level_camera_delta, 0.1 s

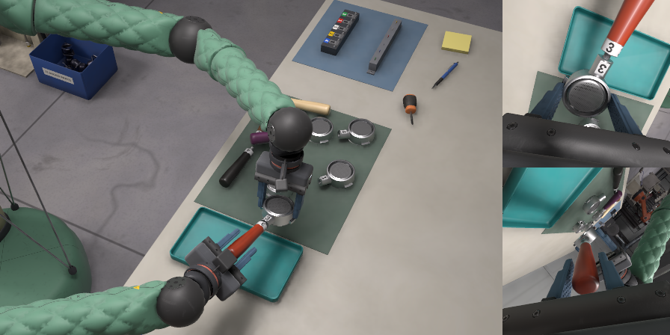R -57 1128 747, 50 33 80, -65 -46 60, 39. L 21 1165 867, -11 98 -17, -93 -4 37, 69. Camera 1291, -3 77 64, 100 3 0

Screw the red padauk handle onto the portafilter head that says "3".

R500500500470481453500 L500499500500500500490
